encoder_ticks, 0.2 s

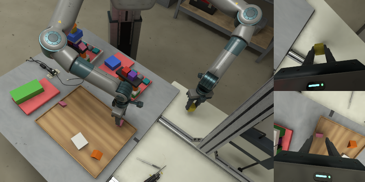R joints 74 27 -100 82 -103 71 3, 645 -153 80, 0 0 -100, 82 -57 0, 56. L joints 86 35 -124 86 -92 53 -130, 632 272 66, 1 0 -100, 5 100 0, 38. Torso joints 816. Base. Camera 1087 -263 1015, -53 21 -82, 21 97 11
2888,2358,913,2987,879,2861,2086,56,3029,2448,634,3028,1004,2654,567,38,816,0,0,2048

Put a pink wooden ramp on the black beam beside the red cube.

2882,2356,911,2984,872,2855,2089,56,3029,2448,634,3028,1004,2654,567,0,816,0,0,2048
